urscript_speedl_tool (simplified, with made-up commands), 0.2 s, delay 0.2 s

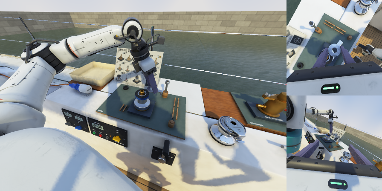R 355 220 -90, -47 7 88, 86 -21 47, 128. L 48 282 397, 32 94 11, 33 0 -94, 54. Base. Head 33 40. Camera 494, 0 65 76, 100 0 0

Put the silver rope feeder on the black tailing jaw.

right: speedl(in_tool([0.000, 0.000, 0.000, 0.00, 0.00, 0.00]), a=5)
right: rq_move(0)
left: speedl(in_tool([-0.072, -0.096, 0.031, 0.00, 0.00, 0.00]), a=5)
left: rq_move(156)
set_base([0.000, 0.000, 0.00])
set_head([0.00, 0.00])
